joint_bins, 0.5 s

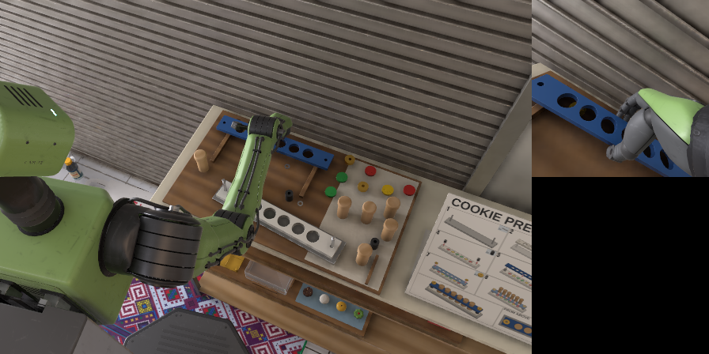R joints 26 4 73 -62 13, 635 -194 35, 1 7 -100, 98 -21 0, 53, tips 15 12 125, 24 80 125, 6 80 126, -10 40 66. Torso joints 802. Base. Camera -185 -423 1210, 50 16 -85, 24 -97 -4

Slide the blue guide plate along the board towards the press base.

128 128 129 127 128 85 130 153 122 127 116 126 127 116 124 128 128 126 128 128 128 128
